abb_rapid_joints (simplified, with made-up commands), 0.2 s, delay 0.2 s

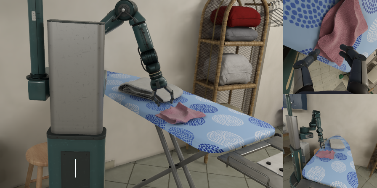R joints 5 99 38 120 86 2 -91, 111 -378 964, -6 -37 -93, -16 -91 38, 47, tips 0 -31 122, 10 30 123, -10 30 123. Torso joints 789. Camera -1167 -163 1385, 95 -8 -29, -6 -100 6
MoveAbsJ [5.5,99.5,38.1,119.6,86.5,2.2,-91.2], v10, fine, tool0;
g_MoveTo 46.5;
Set_thumb [0.0,-31.0,121.8];
Set_index [9.7,29.9,123.2];
Set_middle [-9.7,29.9,123.0];
Set_torso [788.7];

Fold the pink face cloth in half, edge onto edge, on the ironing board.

MoveAbsJ [7.0,85.7,38.8,117.9,102.7,-15.9,-71.9], v300, fine, tool0;
g_MoveTo 46.8;
Set_thumb [0.0,-31.3,121.8];
Set_index [9.7,30.6,123.1];
Set_middle [-9.7,29.8,123.0];
